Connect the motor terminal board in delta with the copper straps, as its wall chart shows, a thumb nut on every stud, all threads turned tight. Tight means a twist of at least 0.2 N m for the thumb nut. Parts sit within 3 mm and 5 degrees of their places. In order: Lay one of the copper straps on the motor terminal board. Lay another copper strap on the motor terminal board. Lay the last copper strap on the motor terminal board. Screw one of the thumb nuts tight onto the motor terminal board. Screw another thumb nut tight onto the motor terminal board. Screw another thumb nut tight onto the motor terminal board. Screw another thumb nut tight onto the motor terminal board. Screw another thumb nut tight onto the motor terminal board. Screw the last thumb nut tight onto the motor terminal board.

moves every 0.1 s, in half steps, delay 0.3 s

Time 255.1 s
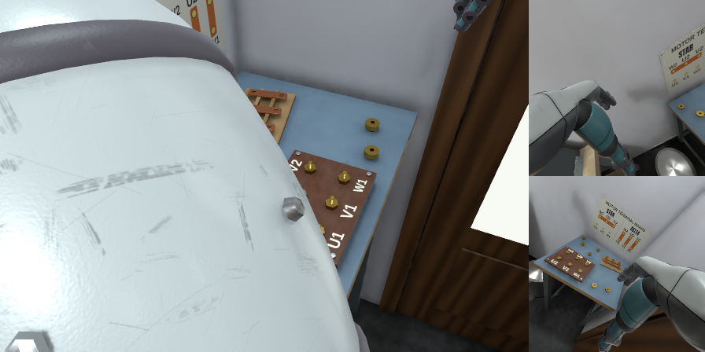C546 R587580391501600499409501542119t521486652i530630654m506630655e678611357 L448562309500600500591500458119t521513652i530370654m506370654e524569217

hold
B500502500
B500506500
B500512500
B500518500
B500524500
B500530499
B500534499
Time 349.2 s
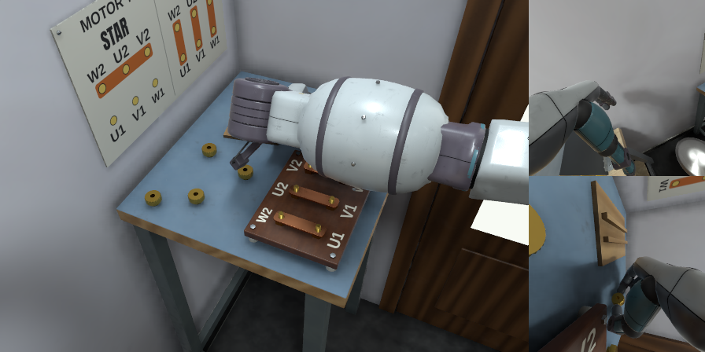C546 R529643412575564513482500598013t524533633i526578634m509555591e593588328 L429562269500600500591500457119t521513652i530370654m506370654e505569177

Rm500500496
Rt500505498i501493498m500500496
Rm500500496
Rm500500496
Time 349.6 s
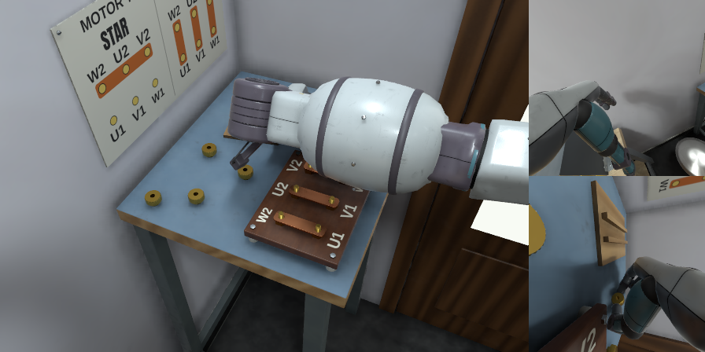C546 R529643412575564513482500598010t525535633i527577635m509554586e593588328 L429562269500600500591500457119t521513652i530370654m506370654e505569177

R501498498
R501494498m500501498
R500486500501500503500
R501474503498500506500
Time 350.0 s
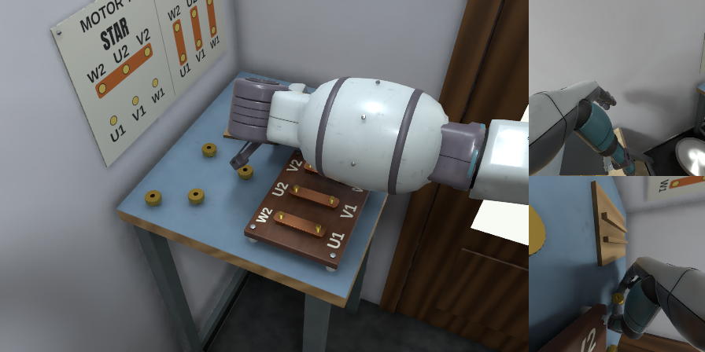C546 R529643412575564513482500598010t525535633i527577635m509555581e593588328 L429562269500600500591500457119t521513652i530370654m506370654e505569177

R502470501496500514500
R504472500493498526500
R506478499492496535500
R507480500491496540500
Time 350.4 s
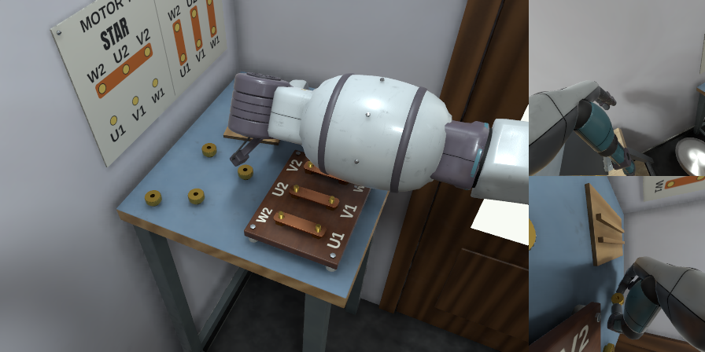C546 R529639412573567513482500598010t525535633i527577635m509555579e596589328 L429562269500600500591500457119t521513652i530370654m506370654e505569177

R503480499490498538500e552526500
R501482498491498537500
R498486496491498537500
R495492492490496538500
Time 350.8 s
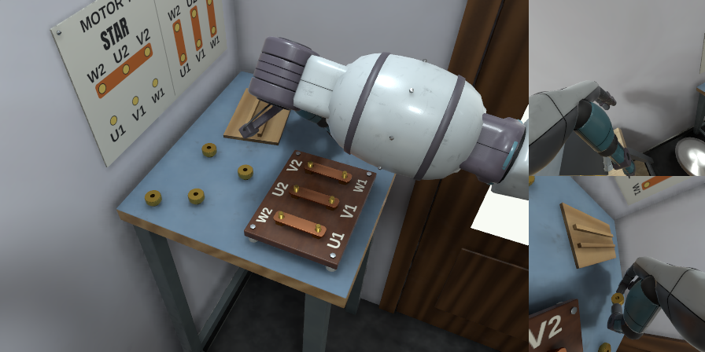C546 R529635412554583510480501598010t525535633i527577635m509556579e608596328 L429562269500600500590500457119t521513652i530370654m506370654e505569177

R495494492490496538500
R495498492490498538500
R496500495490498538500
R496502495490496538500
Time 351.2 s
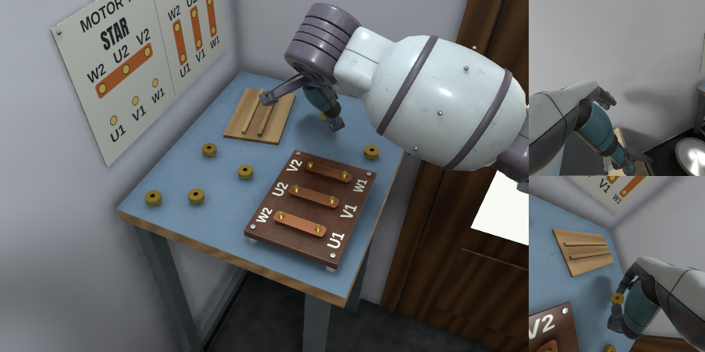C546 R527633411531595505477503597010t525535633i527577635m509556579e616601325 L429562269500600500591500457119t521513652i530370654m506370654e505569177

R496506495490496538500
R497508493491496540500
R497510493491498540500
R499514494490498538500
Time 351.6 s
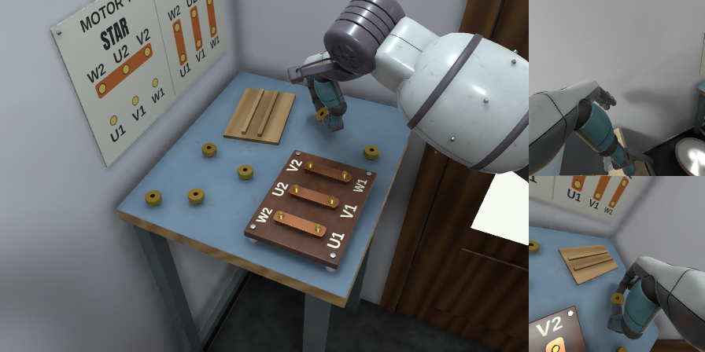C546 R525634409504600498474503597010t525535633i527577635m509556579e622606320 L429562269500600500591500457119t521513652i530370654m506370654e505569177

R501516498490496538500
R503516499491496540500
R504518500491496540500
R504520500490496541500
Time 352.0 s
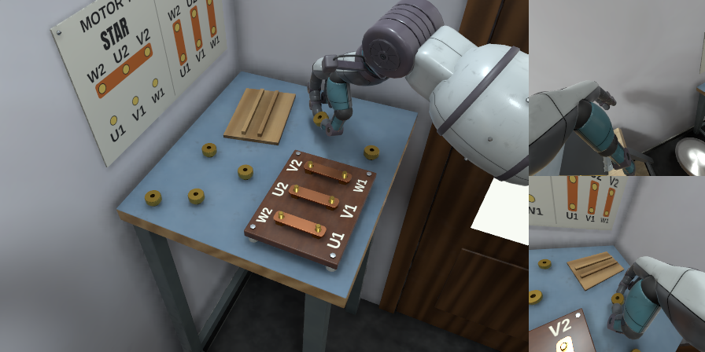C546 R523636408478597491472503596010t525535633i527577635m509556579e629610314 L429562269500600500591500457119t521513652i530370654m506370654e505569177

R504520500490496538500t499504499m500500499
R507524500490498538500
R505524503492498531500
R504532500
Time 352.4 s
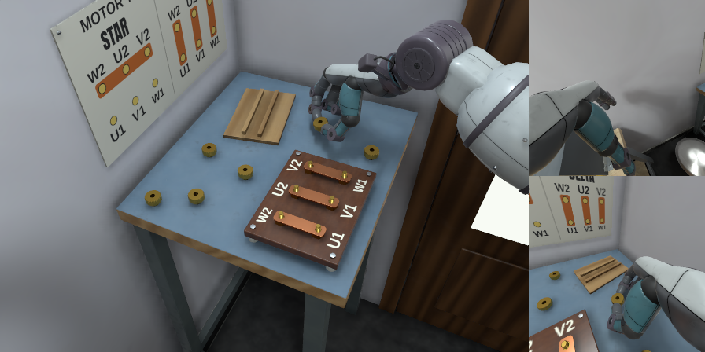C546 R523639408453587483468501595010t525535633i527577635m509556579e635613310 L429562269500600500591500457119t521513652i530370654m506370654e505569177

R500524500
hold
R500504500
hold
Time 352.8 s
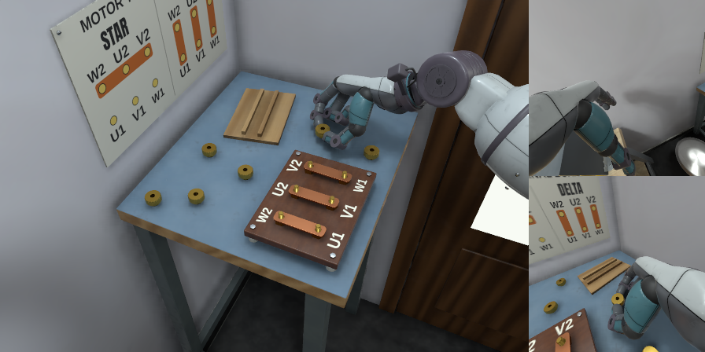C546 R523644408440577479467500594010t524535634i527576635m509555578e638614308 L429562269500600500591500457119t521513652i530370654m506370654e505569177

R500502500
hold
hold
R500502500t501503498i501495497
Rt500501499i500498499
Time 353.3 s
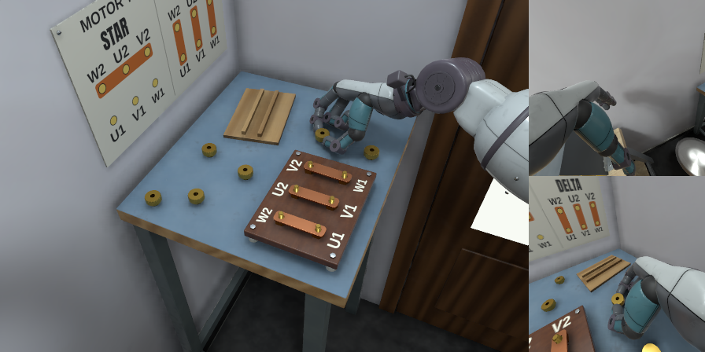C546 R523645408440577479467500594010t524535634i527576635m509555578e638614308 L429562269500600500591500457119t521513652i530370654m506370654e505569177

Rt500499500i500501500
hold
Rt500499500
Rt500499500i500501500
Rt500497500i500503500
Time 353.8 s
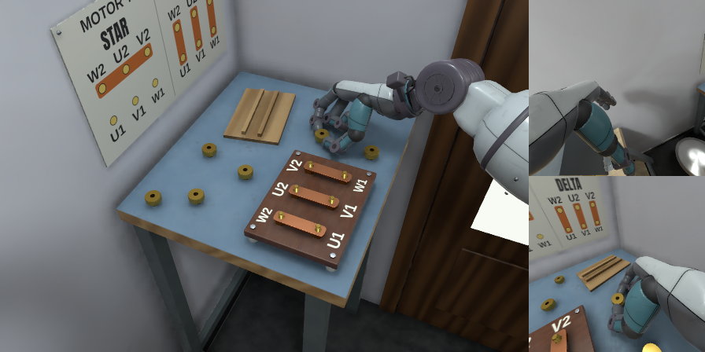C546 R523645408440577479467500594012t524534634i526578636m509555578e638614308 L429562269500600500591500457119t521513652i530370654m506370654e505569177

Rt500493499i499509499m500499504
Rt500491501i498511500m500500507
Rt500494500m500501509
Rt500499500i499504500m500500508
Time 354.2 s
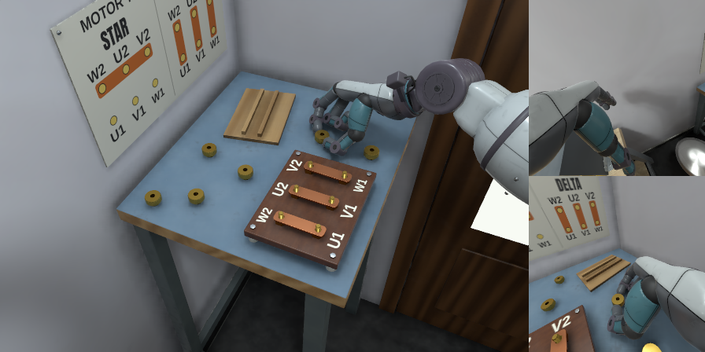C546 R523645408440577479467500594016t524532634i526580636m509555579e638614308 L429562269500600500591500457119t521513652i530370654m506370654e505569177

Rm499499506
Rt500502499m499499504
Rm500500503
hold
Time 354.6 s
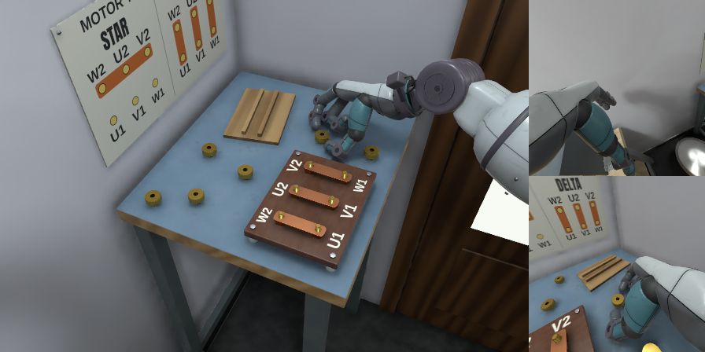C546 R523645408440577479467500594027t524525634i525590635m509555589e638614308 L429562269500600500591500457119t521513652i530370654m506370654e505569177

R502496501
R502490501
R504480500502496501500
R506474502504492498500
R505474503509482494500
